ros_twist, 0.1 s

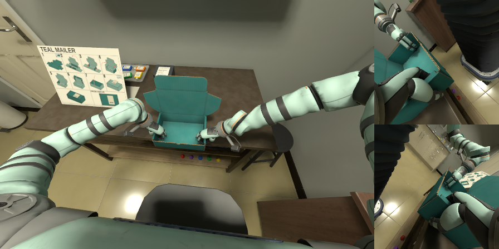R 381 -40 23, 0 8 -100, 7 99 8, 4, tips 12 32 102, 17 47 103, 3 50 102. L 389 190 16, -1 25 -97, -5 97 25, 4, tips 13 -37 103, 16 -53 102, 3 -55 103. Base. Head 6 50. Camera 128 7 559, 54 7 -84, 10 -99 -1

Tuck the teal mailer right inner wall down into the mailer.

right_twist: {linear: {x: 0.000, y: -0.007, z: 0.003}, angular: {x: 0.00, y: 0.00, z: 0.00}}
right_gripper: {position: 0.000}
right_thumb: {thumb_x: 0.000, thumb_y: 0.000, thumb_z: 0.000}
right_index: {index_x: 0.000, index_y: 0.000, index_z: 0.000}
right_middle: {middle_x: 0.000, middle_y: -0.031, middle_z: -0.007}
left_twist: {linear: {x: 0.000, y: 0.000, z: 0.000}, angular: {x: 0.00, y: 0.00, z: 0.00}}
left_gripper: {position: 0.000}
left_thumb: {thumb_x: 0.000, thumb_y: 0.000, thumb_z: 0.000}
left_index: {index_x: 0.000, index_y: 0.000, index_z: 0.000}
left_middle: {middle_x: 0.000, middle_y: 0.000, middle_z: 0.000}
cmd_vel: {linear: {x: 0.000, y: 0.000}, angular: {z: 0.00}}
head: {pan: 0.00, tilt: 0.00}
